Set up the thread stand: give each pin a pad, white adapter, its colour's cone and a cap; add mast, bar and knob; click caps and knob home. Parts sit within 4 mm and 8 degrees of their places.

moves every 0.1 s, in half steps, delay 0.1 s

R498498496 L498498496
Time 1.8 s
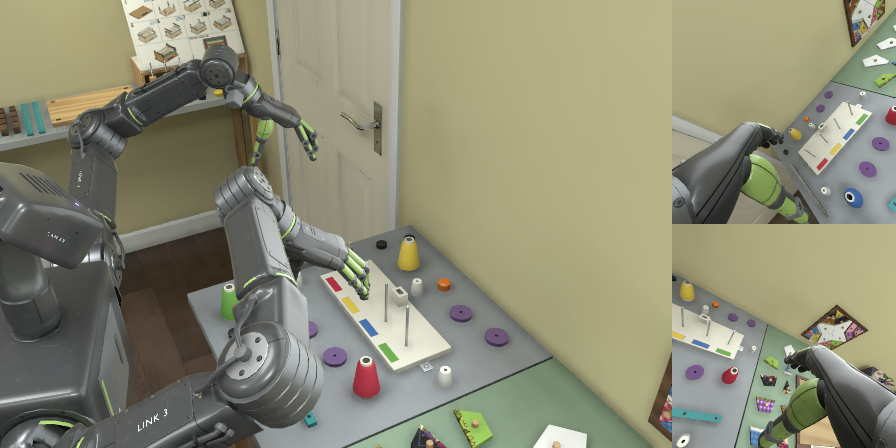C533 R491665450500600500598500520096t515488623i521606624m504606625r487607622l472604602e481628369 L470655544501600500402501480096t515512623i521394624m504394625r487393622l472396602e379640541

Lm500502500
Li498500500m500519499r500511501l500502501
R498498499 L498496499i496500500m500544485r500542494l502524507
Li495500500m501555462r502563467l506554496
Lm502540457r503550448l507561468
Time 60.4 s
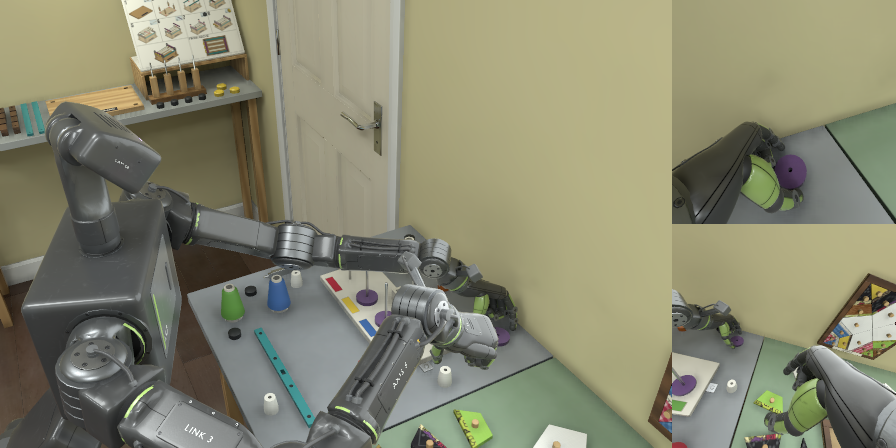C533 R547699448492595530597500524041t515509625i515586626m506544574r490540566l479539559e484671366 L581744508522589460413500451041t515492624i516415625m506456574r490460566l479461560e472701531

hold
hold
L495500494t499494500i499507500
L491500489t500488500i500513500
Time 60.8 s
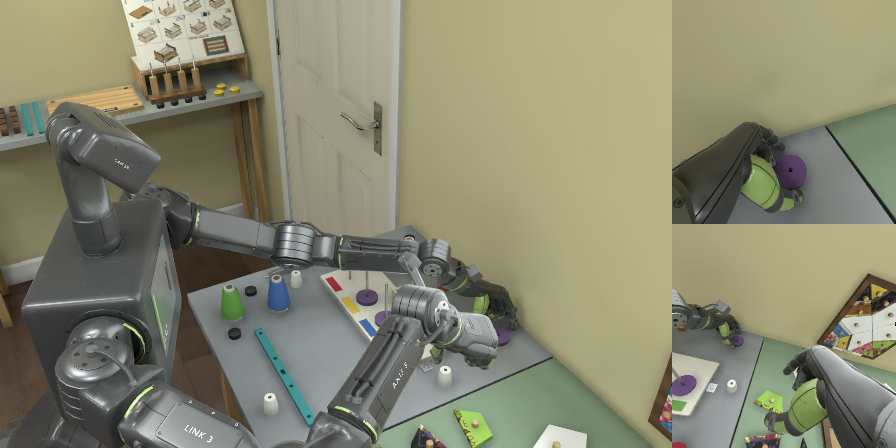C533 R547699448492595530597500524041t515509625i515586626m506544574r490540566l479539559e484671366 L581744508522589460413500451041t515491624i516415625m506456574r490460566l479461560e472701531

Li500512500
Lt500491500i500505500
Lt500499500
Lt500495499i501507499m500500498r500500498l500500498
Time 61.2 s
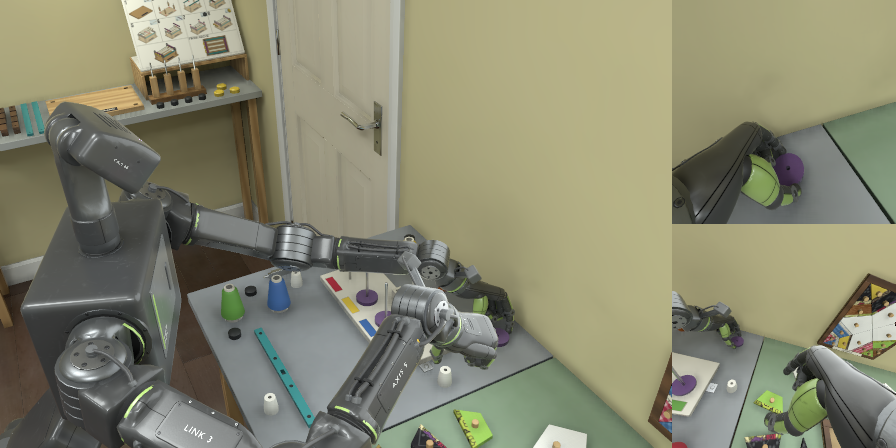C533 R547699448492595530597500524041t515509625i515586626m506544574r490540566l479539559e484671366 L580744507522589460413500451030t515485625i515423626m506456574r490460566l479461560e472702531

Lt500491498i501512498m500500497r500500497l501500497
L497498500i501511498m500500497
L496484499t500487498i501512498m500500497r500500497l501499497
L492468504m500500497r500500497
L478450524
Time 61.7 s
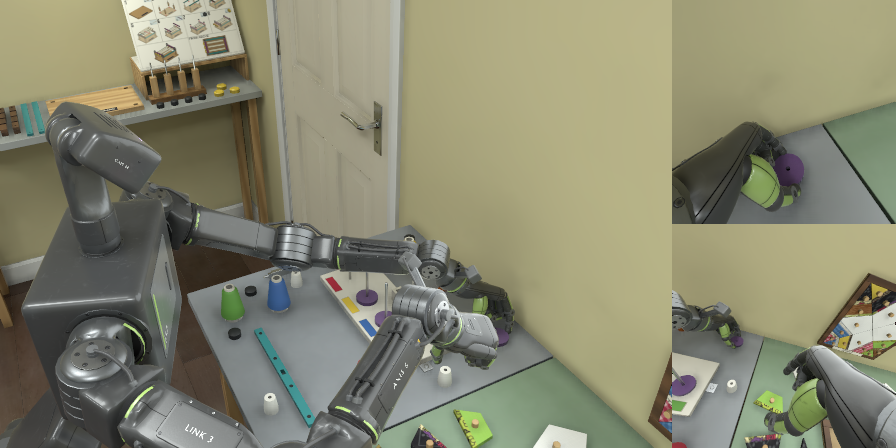C533 R547699448492595530597500524041t515509625i514586626m506544574r490540566l479539559e484671366 L580743507522589460413499451029t515485624i515425625m506456571r490460563l479461556e472702531

L459444547t501488499m500500497r500500497l500500498
L443452567
L434460579500502500500m500500497r500500497l500500498
L430464581
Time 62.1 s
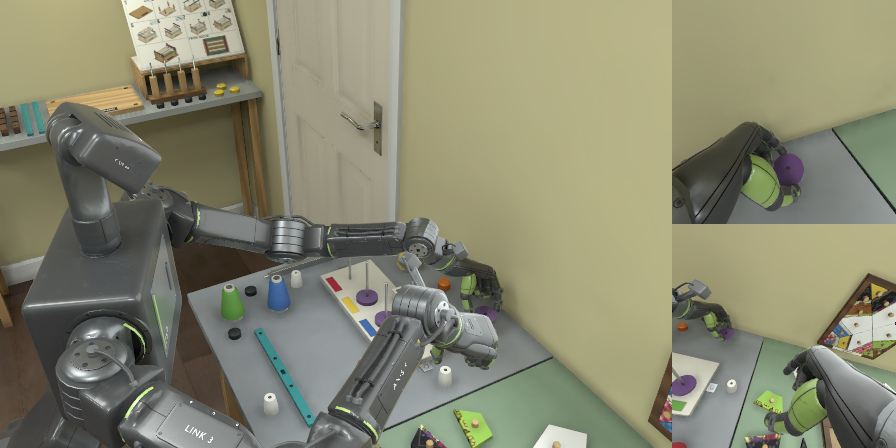C533 R547699448492595530597500524041t515509625i514586626m506544574r490540566l479539559e484671366 L572733515523589461413500450029t515485624i515425625m506456567r491460560l479460554e466705543

L429464579m500500497r499499498l500499498
L426466577e440498578
L421466574
L415464565m500499498r500499499l500499499
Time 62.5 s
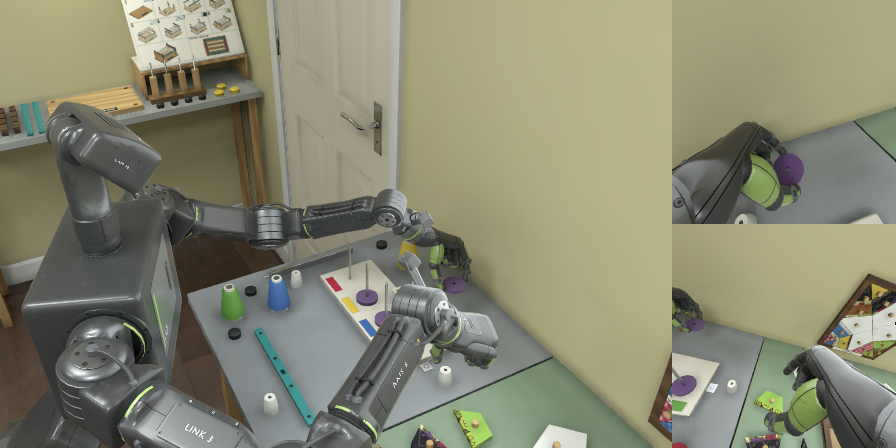C533 R547699449492595530597500524041t515509625i514586626m506544574r490540566l479539559e484671366 L558726533523589461413501451029t515485624i515425625m506456564r490459557l479459552e454707560

L410464558
L405464551
L403466544499502502500r500498499
L400466537
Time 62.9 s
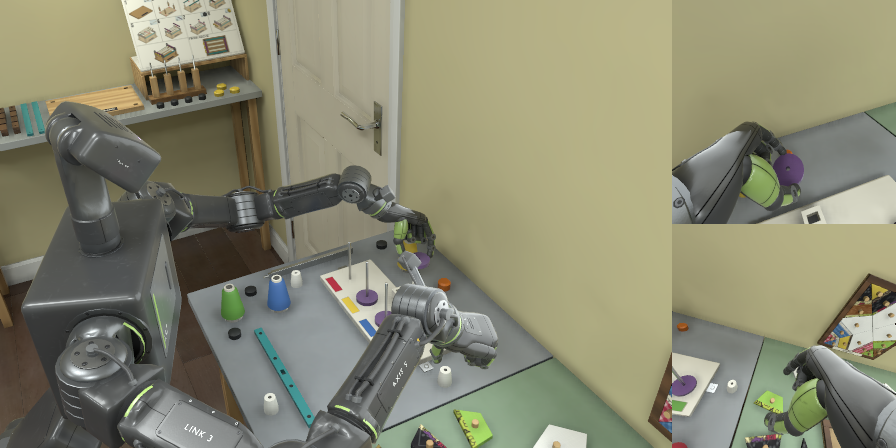C533 R547699449492595530597500524041t515509625i515586626m506544574r490540566l479539559e484671366 L539719546523589461413501451030t515485624i515425625m506455562r490458556l478458551e437705574

L398466533
L396468529
L401470525
L417476520
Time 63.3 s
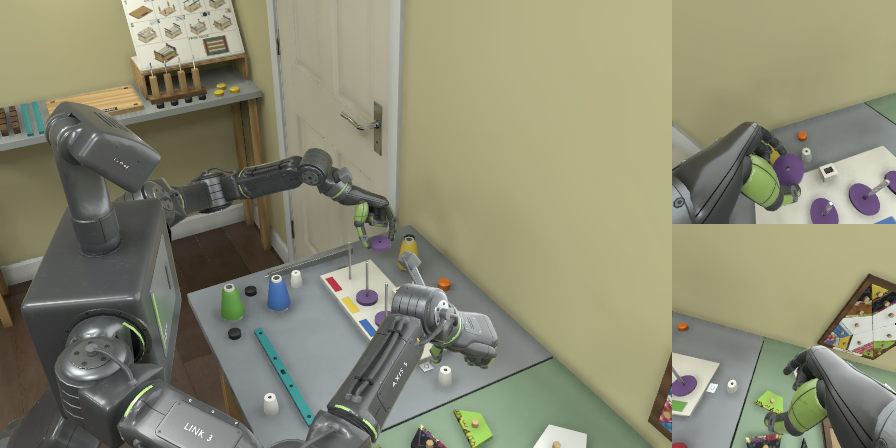C533 R547699449492595530597500524041t515509625i515586626m506544574r490540566l479539559e484671366 L517712554523589461413501451030t515485624i515425625m506455562r490457556l478458551e417697586

L437486512e428438522
L461500507500502500500e455474508
L479510502e478510497
L490510500e492518494
